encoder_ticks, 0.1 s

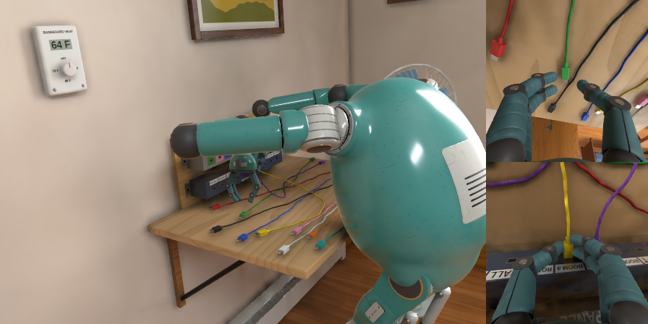R joints 106 29 -78 61 92 -77 -53, 604 13 72, 7 14 -99, -31 95 11, 8, tips 0 -12 145, 12 11 146, -12 15 147. L joints 84 73 -65 123 86 -92 98, 402 235 66, -4 11 -99, -88 -47 -2, 29, tips 0 24 145, 12 -22 146, -12 -23 146. Torso joints 431. Base. Camera -639 984 553, 78 -57 -27, -61 -79 -9
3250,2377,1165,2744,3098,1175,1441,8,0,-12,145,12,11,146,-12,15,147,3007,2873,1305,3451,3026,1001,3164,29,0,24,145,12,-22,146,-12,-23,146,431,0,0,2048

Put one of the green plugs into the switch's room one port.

3250,2377,1164,2746,3098,1175,1443,0,0,4,138,12,0,142,-12,2,142,3004,2866,1302,3446,3019,1003,3164,28,0,22,145,12,-21,146,-12,-21,146,431,0,0,2048
